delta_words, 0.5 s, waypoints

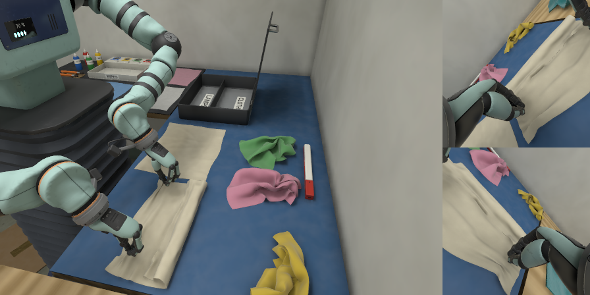R -194 490 325, -7 100 1, 97 7 -22, 0, tips 11 36 104, 18 43 105, 3 44 105. L -153 490 529, -7 100 1, -97 -7 25, 0, tips 12 -36 104, 18 -44 106, 3 -44 105. Base. Camera 527, 0 58 81, 100 0 0

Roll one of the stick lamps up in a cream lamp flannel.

R left 7 down 5 away 2 tipnear 1 tipright 5 open 16t501487501i500513500m500512501 L left 7 down 5 away 1 tipnear 1 tipright 4 open 16t500513500i500488499m500487500
